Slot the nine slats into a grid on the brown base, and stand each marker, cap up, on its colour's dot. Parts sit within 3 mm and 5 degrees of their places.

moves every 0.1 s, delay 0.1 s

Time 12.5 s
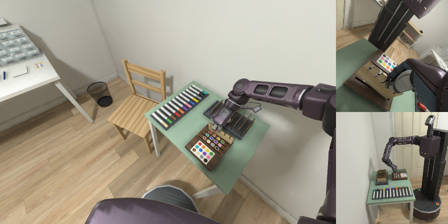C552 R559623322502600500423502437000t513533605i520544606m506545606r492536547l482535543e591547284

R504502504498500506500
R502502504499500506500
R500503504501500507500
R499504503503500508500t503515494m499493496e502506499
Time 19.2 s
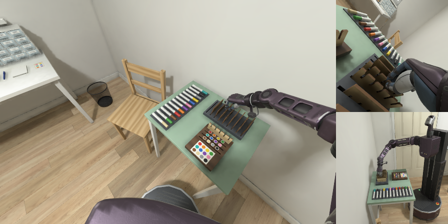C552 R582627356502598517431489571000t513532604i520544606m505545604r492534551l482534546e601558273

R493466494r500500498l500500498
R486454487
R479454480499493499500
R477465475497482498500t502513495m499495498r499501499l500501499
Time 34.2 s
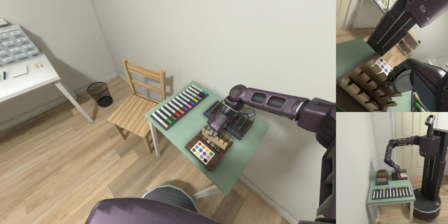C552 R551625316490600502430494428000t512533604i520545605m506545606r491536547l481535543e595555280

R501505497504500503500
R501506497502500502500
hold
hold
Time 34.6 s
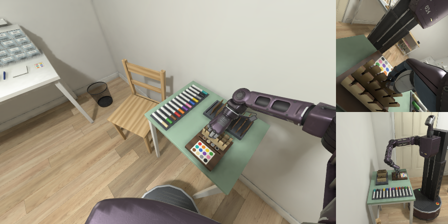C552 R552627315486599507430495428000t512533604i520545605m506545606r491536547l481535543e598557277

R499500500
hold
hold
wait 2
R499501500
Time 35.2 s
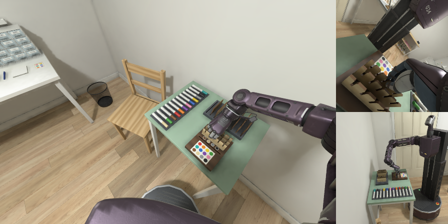C552 R552627315486599507430495428000t512533604i520545605m506545606r491536547l481535543e598557278

hold
hold
Rt501514495
hold
hold
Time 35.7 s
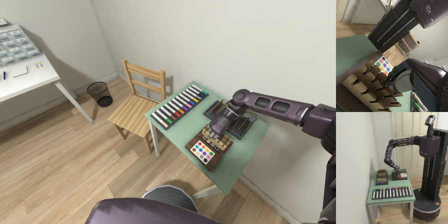C552 R552627315486599507430495428000t513533604i520546605m506545606r491536547l481535543e598557278

Rt500508497i499496498m499496498
Rt500501500i500499500m500499500
Rt500498500i500502500m500502500
Rt500496500i500504500m500504500
Rt500495499i500506500m500507499r500500501l500500501
Rr500499504l500499503
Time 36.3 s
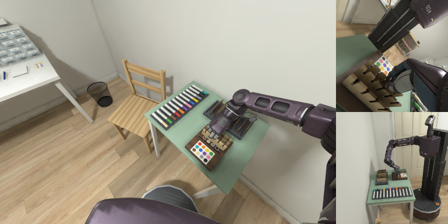C552 R552627315486599507430495428004t513531605i520548605m506547606r491536547l481535543e598557278

Ri500502500m500503500r500499503l501498505
Rm499500500r500499505l501499503
Rr500500503
Rt499499501r500501503l500500501
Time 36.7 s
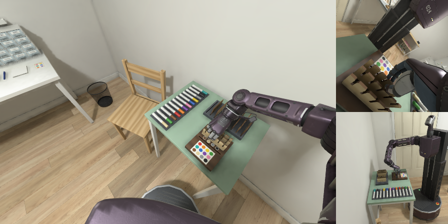C552 R552627315486599507430495428012t513528604i520552605m506552605r491535551l482533547e598557278

Rr500500502
Rl500500501
Rl500500501
R499498500r500499501l501500501
R500489500500501500500l501500501
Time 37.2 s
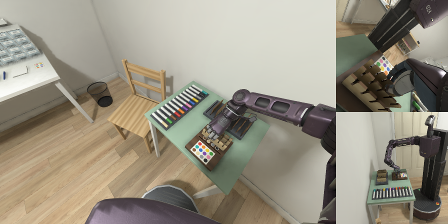C552 R552627315486599507430495428012t512527605i520552605m505552605r491534554l482533548e598557278

R502479500500504500500t500499500l501500501
R511478504500513500500l500500501
R522485509500523501500t500501500
R531493514500531501500i500499500m500499500e517496478
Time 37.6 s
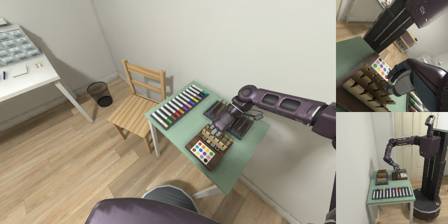C552 R557621317487599509421495440013t512527605i520552605m505552605r491534555l482533550e602554273

R534497515499533501500e516499477
R534497515499533501500e514498479
R533497515500533501500e514501477
R534496515501533501500e513498478
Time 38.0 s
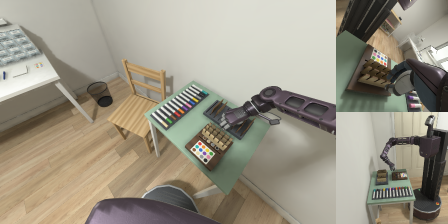C552 R568620322489599512404493473011t512528605i520551605m505551605r491534555l482533550e606554267

R534497515500534501500e511499479
R534496515500533501500e509497483
R533497515500533501500e508501483
R533497515500533501500e508504482
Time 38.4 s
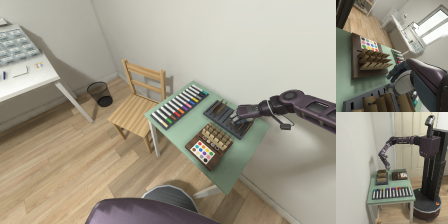C552 R583618329494599516403491521011t512528605i520551605m505551605r491534555l482533550e611553259

R534497515500534501500e507503484
R534497516500533501500e505498488
R532498515500532500500
R524507511500525500500
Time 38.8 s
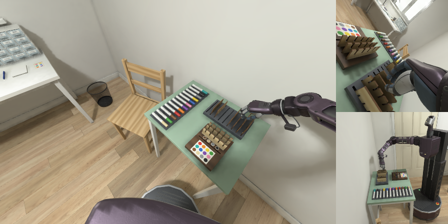C552 R596617335500599517421490560011t512528605i520551605m505551605r491534555l482533550e612552255

R516514507501517500500
R507515503501508500500
hold
R499501500
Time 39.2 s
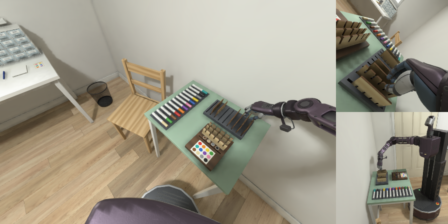C552 R600621337502599517431489571011t512528605i520551605m505551605r491534555l482533550e612554254

R499499500500500499500
hold
hold
R498508499
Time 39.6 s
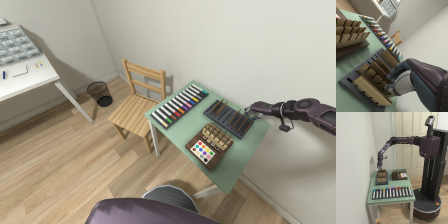C552 R601621338503599517431490572011t512528605i520551605m505551605r491534555l482533550e612554255

R498516499t500506500i500496500m500495500
R498515499
Rt500506500i499496500m500495500
Rt500505500i499495500m500495500
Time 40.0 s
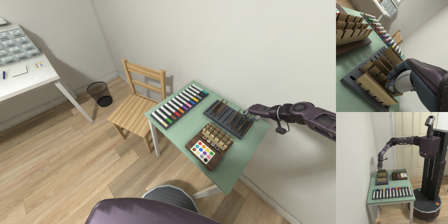C552 R600626337503599517431490572003t512532605i520548605m505547606r491534555l482533550e612556255

Rt500501499m500500499
R499500499t501505499i500499500m500498499
Rt501511496i499498498m500496497r500500499
Rt502516494i499496497m500493497r500500497l501500498
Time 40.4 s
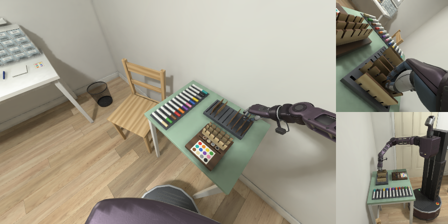C552 R600626337503598517431490572001t512533605i520546606m505546606r491534555l482533550e612557255

Rt502516494i499494497m499492496
hold
Rt502514495i498493498r500500498l500500498
Ri498493498r500500498
hold
Rr500500498l501501498
R499493500
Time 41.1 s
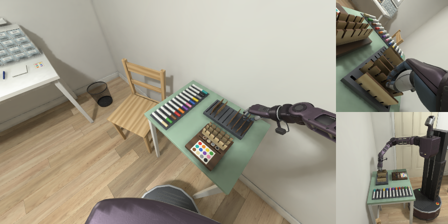C552 R600626337503599517431490572000t512534605i520546605m505546605r492534551l482533546e612557255

R498482499
R495470496r500501498l500500498
R488460489
R480458484499496500500e505471482
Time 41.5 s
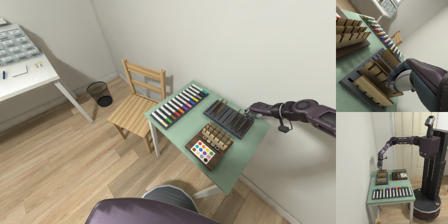C552 R600619337503598517431490572000t512534605i520546605m505546605r492534549l482534544e613551252

R471463481498488499500
R465475481497478498500
R463486483496471498500
R462494484495467498500t501515494m500493497r500501499l500501500
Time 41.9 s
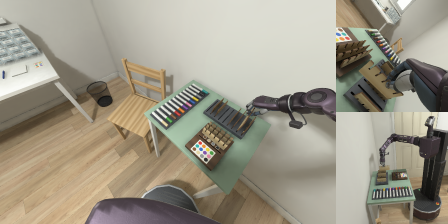C552 R589606330502599515419493558000t512534605i520546605m505546605r492534548l482534543e614544250

R462497485495467498500
R460498485495466498500e491496523
R461497485496466498500
R461498485495466497500
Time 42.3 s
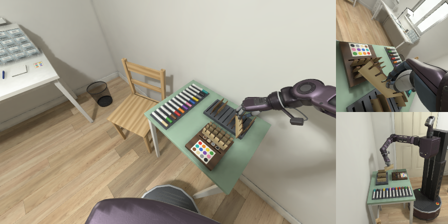C552 R575605324500600510402498519000t512534605i520546605m505546606r492535547l482535543e611543257

R462498485495467497500
R461498485495467497500e483496530
R461497485496467498500e482496529
R461497485496467498500e479494530
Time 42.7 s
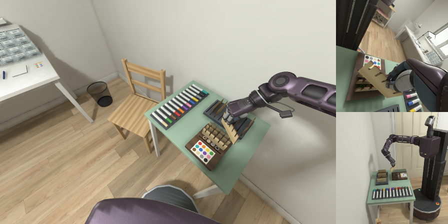C552 R563605319500600505402501482000t512534605i520546605m505546606r492535547l482535543e607543265

R462497485496467498500
R466507486496471497500
R474524489497478498500
R484536493498487499500
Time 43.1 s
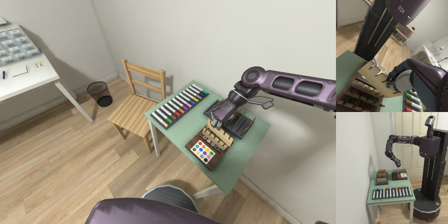C552 R549605313502600500418502443000t512534605i520546605m505546606r492535547l482535543e599542276

R493536497499494500500e491519512
R498526499e496512505
R499513499e498504502
Re500502500
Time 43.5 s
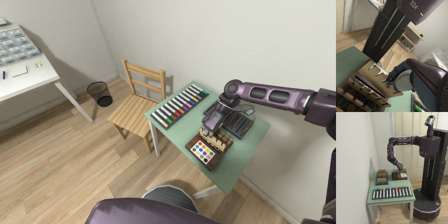C552 R546618312503600498426501433000t512534605i520546605m505546606r492535547l482535543e595549281

hold
R499499500
hold
R499502500500499499500
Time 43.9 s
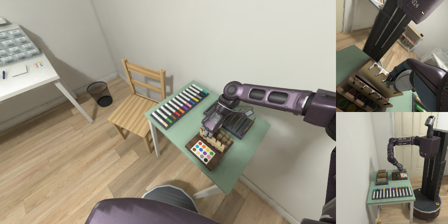C552 R546618312503600499425502433000t512534605i520546605m505546606r492535547l482535543e595548281

R499504499
R499506499501498498500
R499505498
R498503496t502514495i499493497r500501500
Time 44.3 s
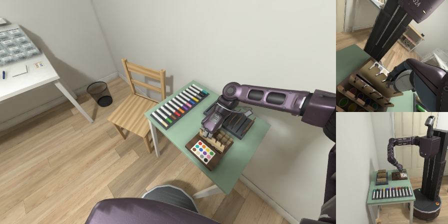C552 R546620312505600499426503432000t512534605i520546605m505546606r492535547l482535543e594549281

R499502494
R499501493
R499501494
R500501498499500502500
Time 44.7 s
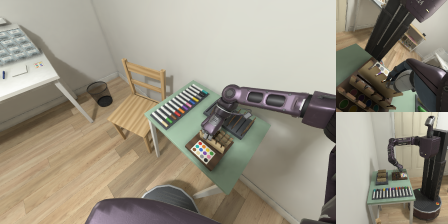C552 R546621310505600500427504432000t512534605i520546605m505546606r492536547l482535543e595549281

R503501502498500504500
R504501504498500505500
R504502505498500506500
R503502504499500506500
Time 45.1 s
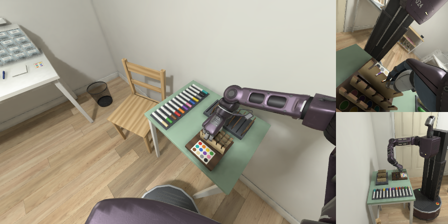C552 R547621310500600498427499432000t512534605i520546605m505546606r492536547l482535543e596552280

R502503504501500507500
R500504503502500508500
R500504501504500507500
R501505498505500506500
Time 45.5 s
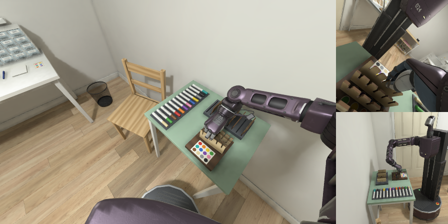C552 R548622312492600498427493432000t512534605i520546605m505546606r492536547l482535543e596555279

R502505497506500505500
R501506497
R500506498e501501499
hold
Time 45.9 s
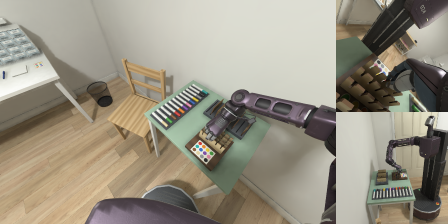C552 R548625312485599504428492431000t512534605i520546605m505546606r492536547l482535543e599557276

R499501499
hold
hold
hold
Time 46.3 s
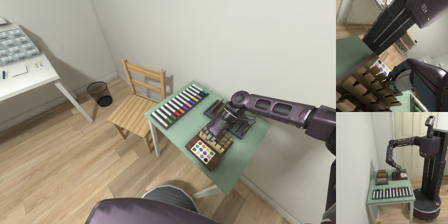C552 R548626311485599504428492431000t513534605i520546605m505546606r492536547l482535543e599557276

Rt501507498i499497499m500496499
Rt500499500i500499500m500499500
Rt500498500i500502500m500502500
Rt500496500i500504500m500504500
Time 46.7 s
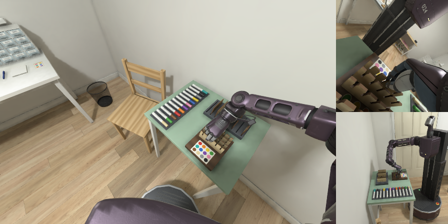C552 R548626311485599504428492431002t513532605i520547605m505547606r492536547l482535543e599557276

Rt500494499i500507499m500507499r500500501l500500501
Ri500505500m500504499r500500503l500499503
Rt500497499i500501500r500499504
Rt500499500r500498505l500499504
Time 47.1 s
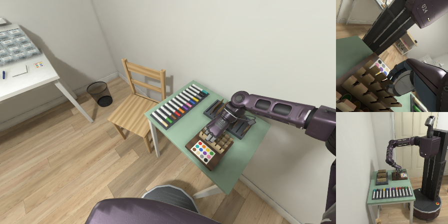C552 R548626311485599504428492431012t513528604i520553605m506552605r492536549l482534545e599557276

Rr500500503
Rr500500502l500500502
Rr500500502l500500501
Rl500500501
Rr500499502l501499502
R499497500
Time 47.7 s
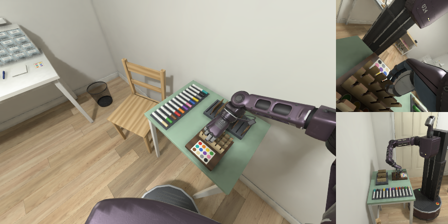C552 R548626311485599504428492431011t513528604i520551605m506552605r492535555l482533549e599557276

R497485498
R494470495
R486454488
R480446481e508469489
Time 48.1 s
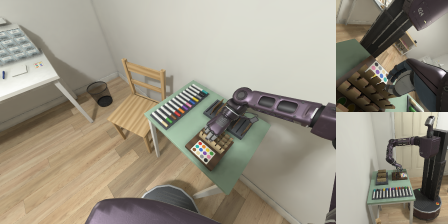C552 R546616310485599504428492431012t513527604i520551605m506552605r492534556l482533550e601552274

R477448478e505468491
R480457481
R487474488
hold
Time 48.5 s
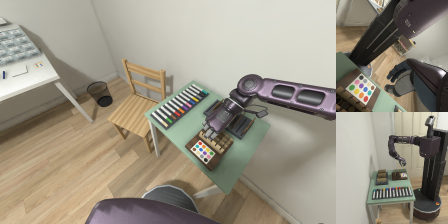C552 R540601303485599505428493431012t512527604i520551605m506552605r492534556l482533550e602543272

hold
R499500500
hold
R499500502500501500500
R500500511501506498500
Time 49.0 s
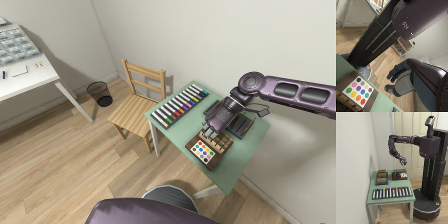C552 R539600303485599504428492431012t512527604i520551605m506552605r492534556l482533550e602542271

R503501529502515496500e498507504
R508500549502528494500e497512506
R515500567502540493500e495517509
R523498579501550495500e493519511
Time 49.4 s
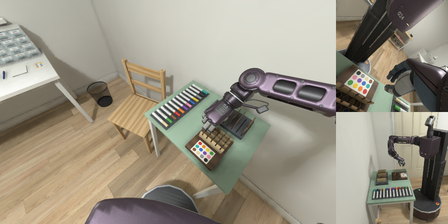C552 R541600312490599508417496445012t513527604i520551605m506552605r492534556l482533550e602544273

R532498583499557498500e493523511
R540499580497561502500
R546501571496561505500
R546503557495555507500
